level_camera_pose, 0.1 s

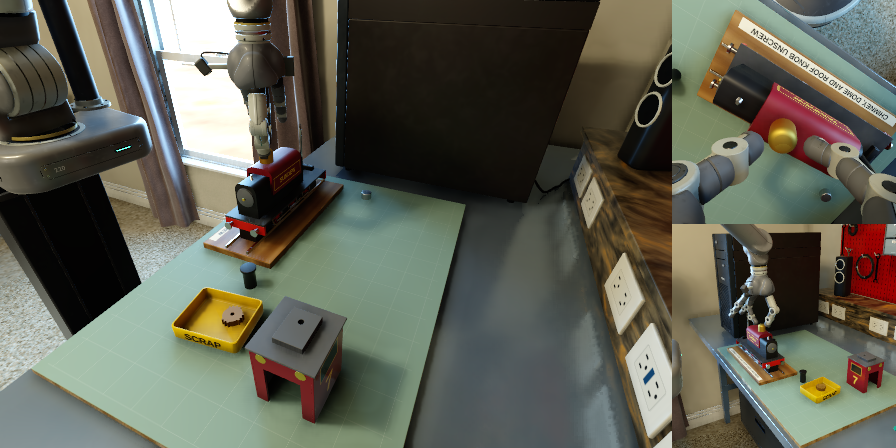R -136 249 666, 0 100 0, -9 0 100, 34, tips 0 -30 176, 30 124 158, 0 28 178, -30 122 159. Base. Camera 456, 1 55 83, 100 -2 0
R466562416500600500491500600034t500500500i500500500m500500500r500500500 B500500500

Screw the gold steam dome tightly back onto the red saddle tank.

R466564416500600500450500587034r500503497
